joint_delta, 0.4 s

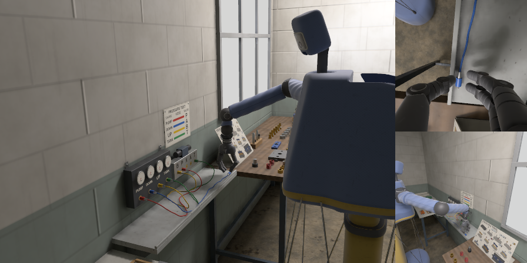R joints 92 69 -114 96 -68 -2 114, 675 -608 47, 0 0 -100, 100 4 0, 21, tips 0 -23 177, 15 21 178, -15 21 178. Torso joints 821. Base. Camera -98 1441 841, 42 -88 -24, -91 -42 -4

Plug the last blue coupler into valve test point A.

R494491490476516507466499t500500500i500500500m500500500 T499 B500500500
